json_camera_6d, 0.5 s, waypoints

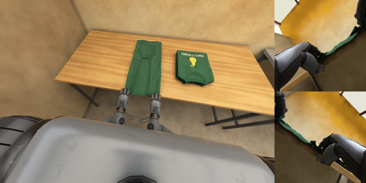R 125 48 710, 13 -49 86, 9 -86 -50, 21, tips 18 36 121, 26 73 124, 6 75 124, -15 72 121. L -75 13 725, 13 -48 87, -9 86 49, 26, tips 17 -30 123, 26 -72 124, 6 -73 125, -14 -68 121. Base. Head 9 62. Camera 641, 0 -47 -88
{"right": {"position": [0.125, 0.048, 0.710], "rotation": [-0.988, -0.143, 0.064, 0.092, -0.859, -0.503], "gripper": 0.021, "thumb": [0.018, 0.036, 0.121], "index": [0.026, 0.073, 0.124], "middle": [0.006, 0.075, 0.124], "ring": [-0.015, 0.072, 0.121]}, "left": {"position": [-0.075, 0.013, 0.725], "rotation": [0.988, 0.142, -0.067, -0.091, 0.864, 0.495], "gripper": 0.026, "thumb": [0.017, -0.030, 0.123], "index": [0.026, -0.072, 0.124], "middle": [0.006, -0.073, 0.125], "ring": [-0.014, -0.068, 0.121]}, "base": [0.000, 0.000, 0.000], "head": [0.156, 1.083]}

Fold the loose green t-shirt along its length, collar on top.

{"right": {"position": [0.124, 0.050, 0.707], "rotation": [-0.988, -0.142, 0.065, 0.092, -0.864, -0.495], "gripper": 0.022, "thumb": [0.017, 0.032, 0.123], "index": [0.025, 0.068, 0.125], "middle": [0.006, 0.071, 0.124], "ring": [-0.014, 0.065, 0.121]}, "left": {"position": [-0.076, 0.015, 0.722], "rotation": [0.988, 0.141, -0.068, -0.090, 0.867, 0.490], "gripper": 0.020, "thumb": [0.017, -0.026, 0.123], "index": [0.026, -0.072, 0.124], "middle": [0.006, -0.068, 0.124], "ring": [-0.015, -0.067, 0.121]}, "base": [0.000, 0.000, 0.000], "head": [0.156, 1.082]}
